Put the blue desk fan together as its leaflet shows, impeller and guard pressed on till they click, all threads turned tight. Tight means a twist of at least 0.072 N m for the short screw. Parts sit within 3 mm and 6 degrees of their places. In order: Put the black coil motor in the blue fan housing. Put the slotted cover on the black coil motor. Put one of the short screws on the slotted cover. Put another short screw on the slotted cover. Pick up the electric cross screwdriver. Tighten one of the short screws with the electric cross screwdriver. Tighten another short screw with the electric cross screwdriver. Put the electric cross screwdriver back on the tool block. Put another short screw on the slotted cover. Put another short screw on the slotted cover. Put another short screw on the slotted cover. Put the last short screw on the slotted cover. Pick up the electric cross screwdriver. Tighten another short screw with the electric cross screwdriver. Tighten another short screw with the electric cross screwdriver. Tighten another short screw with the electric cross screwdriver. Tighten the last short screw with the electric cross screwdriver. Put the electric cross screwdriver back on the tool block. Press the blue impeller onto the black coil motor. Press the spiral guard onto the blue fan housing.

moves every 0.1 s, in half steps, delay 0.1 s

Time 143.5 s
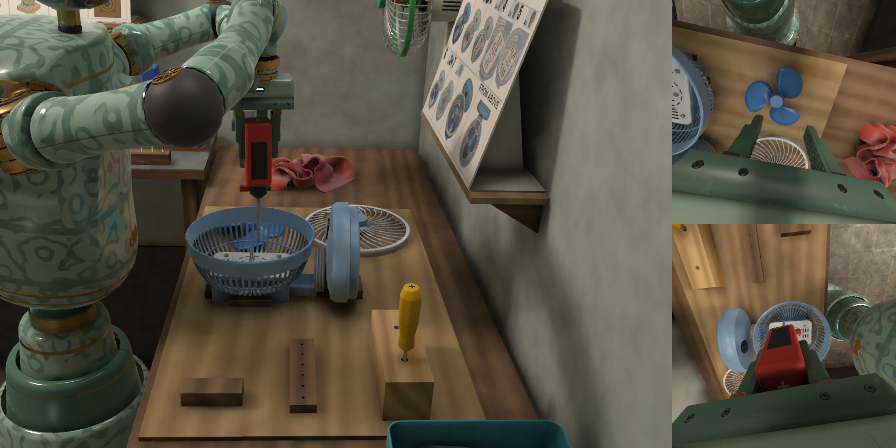C525 R473602520499600500402499480042e459563450 L458635600499600500498500600058e436574668

R595490442497504499500e504518494 L506584486499504498500
R595498442498504501500 L505568488
R593504445499504498500 L504548492500502500500
R592514445499504498500 L501524496
R592522445497504499500 L499508498
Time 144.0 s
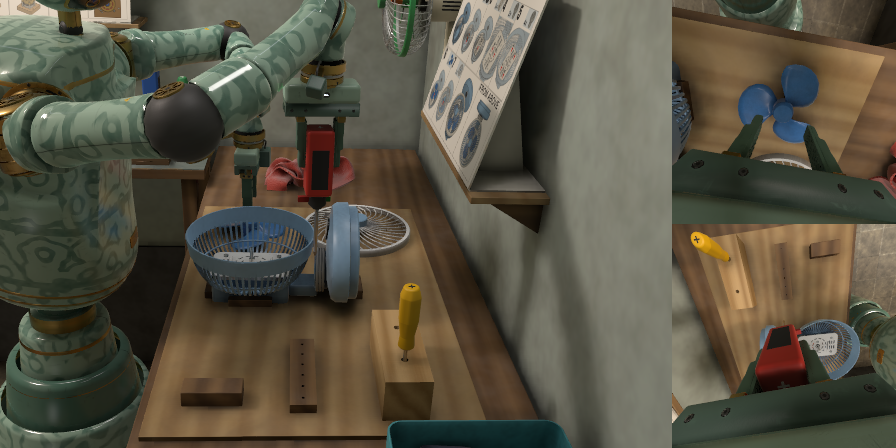C525 R501600504499600500401499484042e460567449 L460658597500600501501499600058e442585664

R590532448497504499500
R585542451499504498500
R578546454499504498500
R571548458
R553542468497502499500
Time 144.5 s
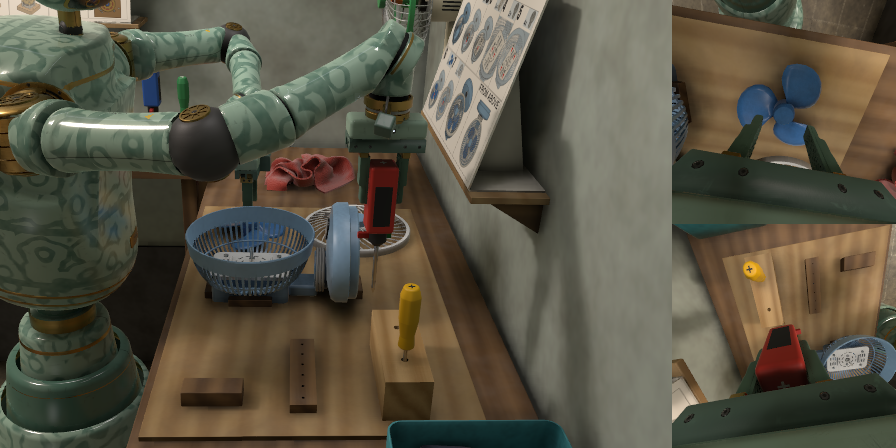C525 R524609490499600500401499488042e465576455 L460659596500600501501499600058e442585663

R534534481 L498498501
R516518491
hold
hold
hold
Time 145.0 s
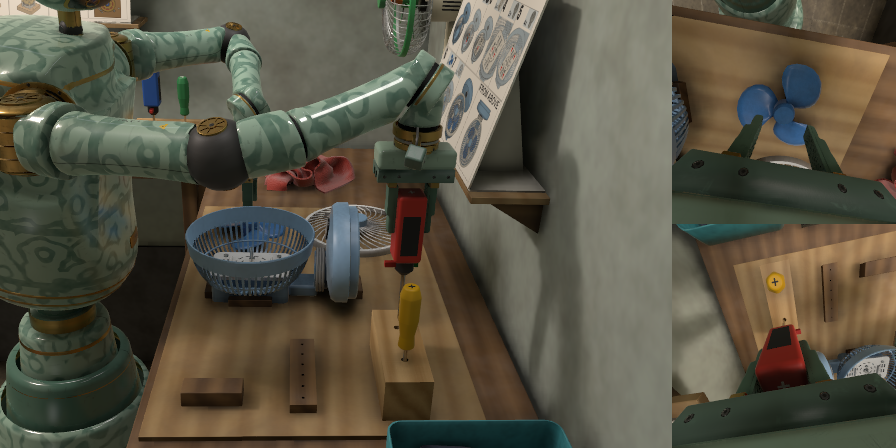C525 R533616485499600500401499489042e468580461 L460659596500600501501499600058e442585663

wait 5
L498498501
hold
hold
hold
R498506501
R496516499
R496520499
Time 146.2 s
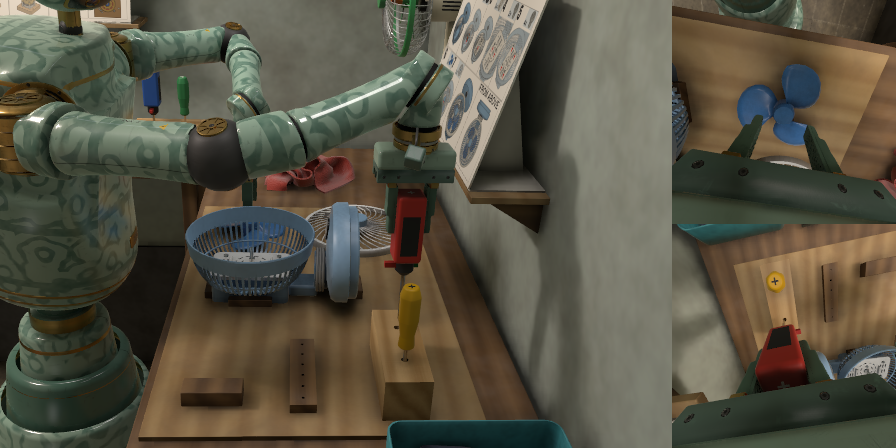C525 R533617485499600499401499489042e468581461 L460659597500600501501499600058e442585664

R496522499
R498532501
R498542501
R498546501
R497546499
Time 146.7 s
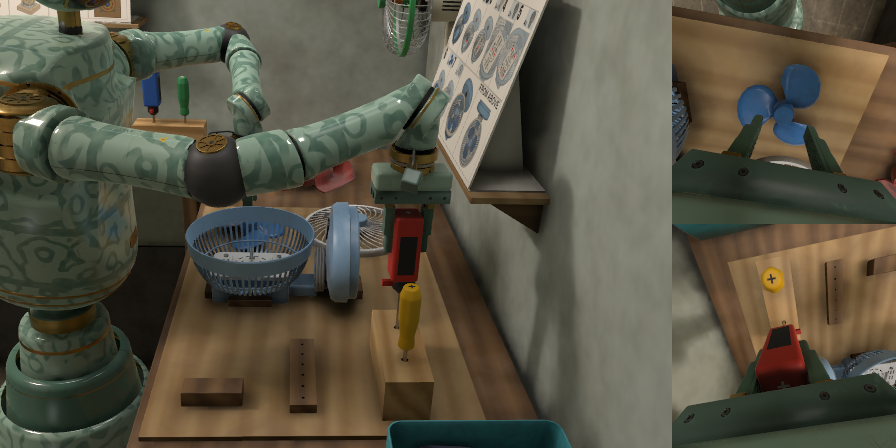C525 R532626485499600499401499489042e467586459 L460659597500600500501500600058e442585664

R497538499
R498526501
R498512501
hold
hold
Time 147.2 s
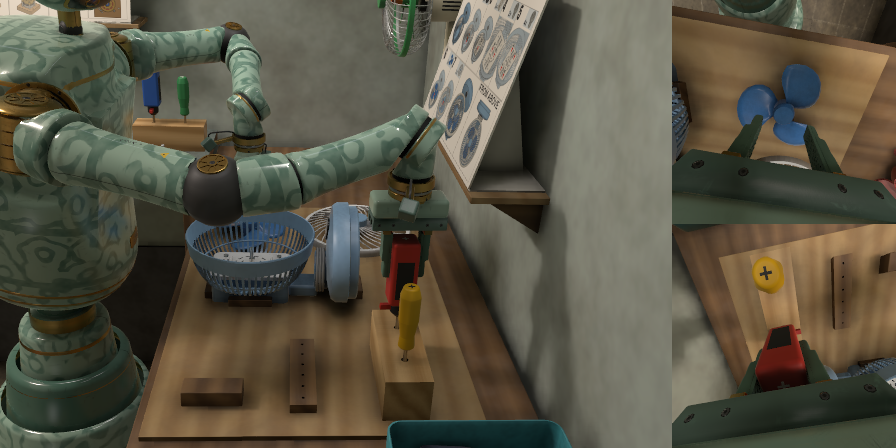C525 R532635485499600500401499489042e467592458 L460659597500600501501499600058e442585664

hold
R498498501500500500524
hold
hold
R499498498
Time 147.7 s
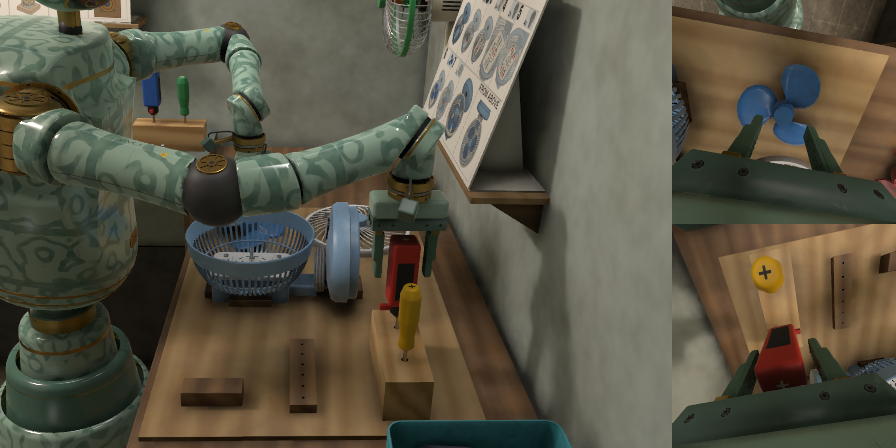C525 R532635485499600500401499489066e467592458 L460659597500600500501500600058e442585663

hold
hold
hold
R498472501 L500524500
R498444501 L500548500
R498426501 L500552500
